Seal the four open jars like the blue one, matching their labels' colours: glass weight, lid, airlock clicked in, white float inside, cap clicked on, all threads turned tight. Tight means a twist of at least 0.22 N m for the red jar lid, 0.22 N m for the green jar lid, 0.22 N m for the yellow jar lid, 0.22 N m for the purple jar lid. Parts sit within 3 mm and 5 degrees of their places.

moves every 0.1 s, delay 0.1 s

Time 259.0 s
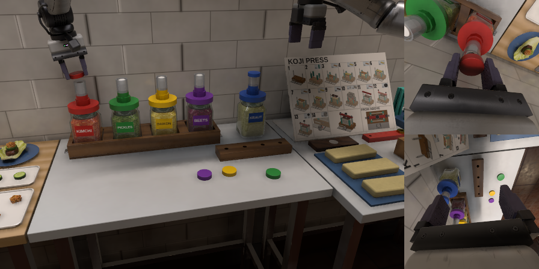C526 R575544497500600499532500405094e640525455 L404566487513599506409514461042e442483426

L501509500502500497500
L501510501501500497500
L501507501500500499500
L503504502499500501500
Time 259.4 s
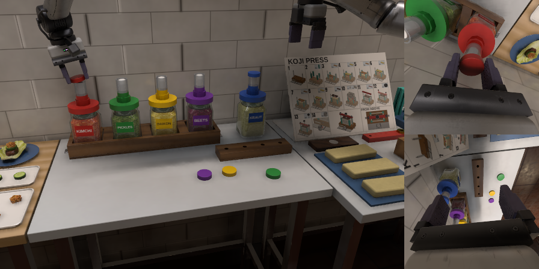C526 R575544497500600499532500405094e640525455 L405570487516598507410518461042e443486429

L504502501498500504500e499496497
L502502501496500510500e497494496
L501503501494500514500
L501503500496500510500
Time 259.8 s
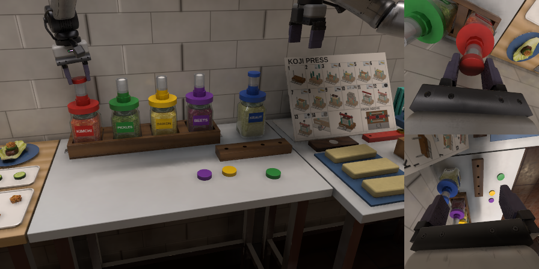C526 R575545497500600499532500405094e640525455 L405571487503600501408503460042e442484427

hold
hold
L500506500
L500512500
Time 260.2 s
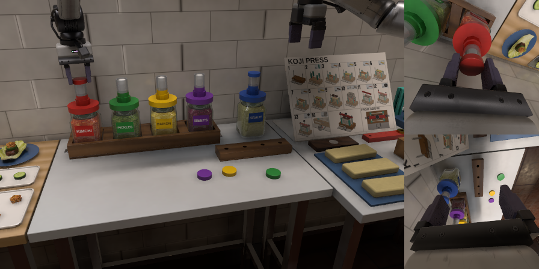C526 R575544497500600499532500405094e640525455 L405572487500600500408500460042e443484427

L500512500
L501513500
hold
hold
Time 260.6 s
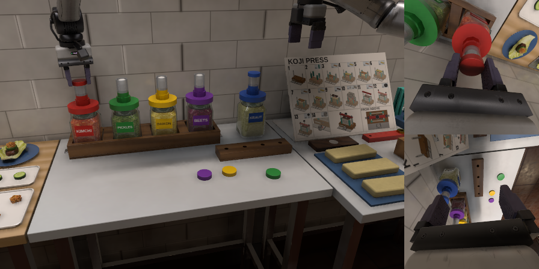C526 R575545497500600499532500405094e640525455 L405573487500600501408501460042e443485428

L501506499
L501500499
L501498500
L501497500
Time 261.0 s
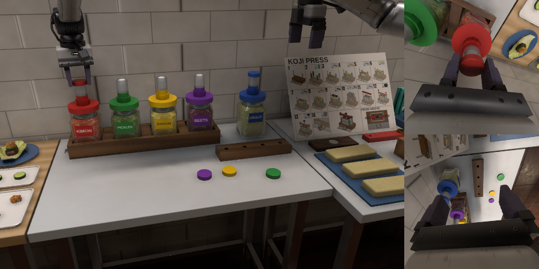C526 R575545497500600499532500405094e640526455 L405573487500600501408500460042e443485428

L500496500
hold
hold
L500500500500500500500
hold
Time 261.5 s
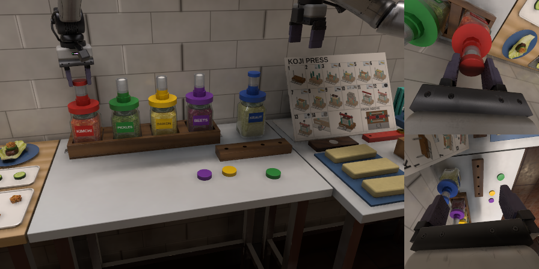C526 R575544497500600499532500405094e640525455 L405573487499600501408500460042e443485427

hold
hold
hold
hold
hold
hold
L500500500500500500513
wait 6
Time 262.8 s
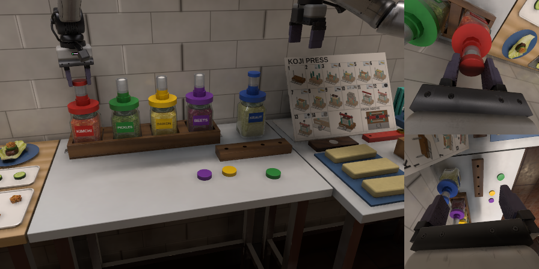C526 R575544497500600499532500405094e640525455 L405573487499600501408500460042e443485428

hold
hold
hold
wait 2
L500489500
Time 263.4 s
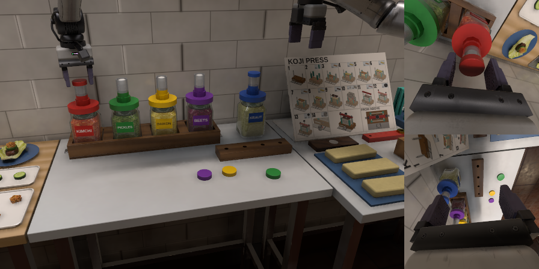C526 R575544497500600499532500405094e640525455 L405573487499600501408500460055e443485428

L504478499499500499500
L521475494
L543481488
L559492483
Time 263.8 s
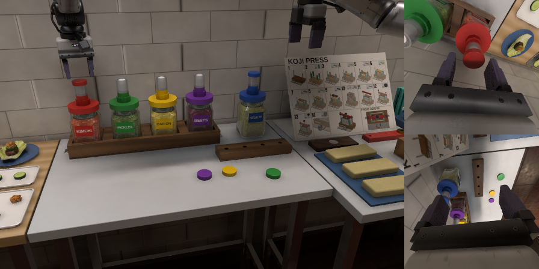C526 R575544497500600499532500405094e640525455 L411564486500600500408500460055e441478419

L565501483
L568507483
L568510482
L567512482
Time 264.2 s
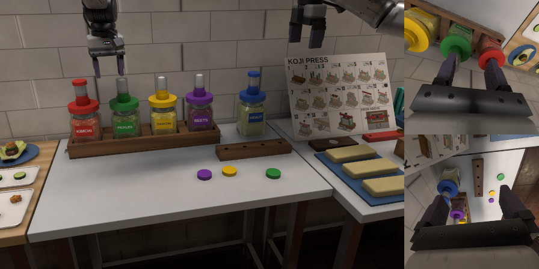C526 R575544497500600499532499405094e640525455 L438565479500600500408500460055e442475409

L567513482
L566514483
L565516483
L565517483
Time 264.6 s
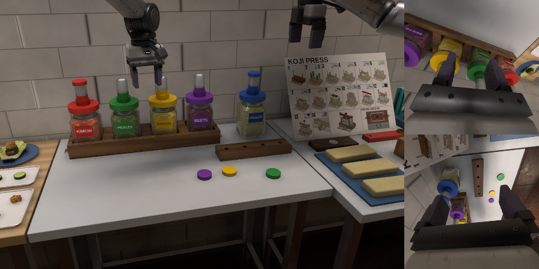C526 R575544497500600499532499405094e640525455 L466570471500600500408500460055e446481405

L565518483
L565519482e521531499
L564521483
L563522484
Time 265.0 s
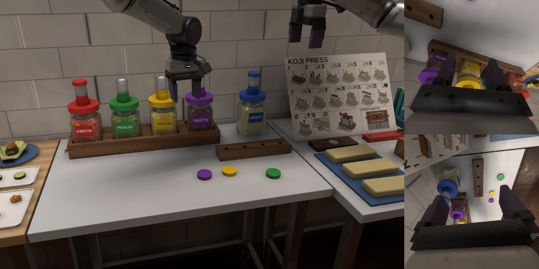C526 R575544497500600499532500405094e640525455 L493578463500600500408500460055e455494404

L563523483
L562525483
L561527483
L560531484
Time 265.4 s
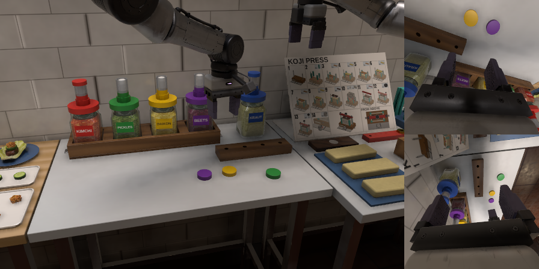C526 R575544497500600499532500405094e640525455 L520589456500600500408500460055e471509402

L558534485e544530502
L554539486e544527505
L547543487e544524506
L532540491e535518507
